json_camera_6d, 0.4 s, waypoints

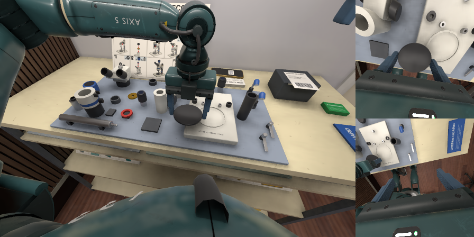R 272 -125 161, 0 70 72, 99 12 -12, 110. L 29 -19 387, 0 70 72, 98 13 -12, 83. Base. Head 10 46. Camera 1184, 0 -70 -72
{"right": {"position": [0.272, -0.125, 0.161], "rotation": [0.172, -0.708, 0.685, 0.985, 0.124, -0.120], "gripper": 0.110}, "left": {"position": [0.029, -0.019, 0.387], "rotation": [0.179, -0.706, 0.685, 0.984, 0.132, -0.121], "gripper": 0.083}, "base": [0.000, 0.000, 0.000], "head": [0.173, 0.802]}

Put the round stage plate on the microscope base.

{"right": {"position": [0.272, -0.125, 0.161], "rotation": [0.172, -0.708, 0.685, 0.985, 0.124, -0.119], "gripper": 0.110}, "left": {"position": [0.083, -0.029, 0.398], "rotation": [0.180, -0.707, 0.684, 0.984, 0.130, -0.124], "gripper": 0.077}, "base": [0.000, 0.000, 0.000], "head": [0.171, 0.801]}
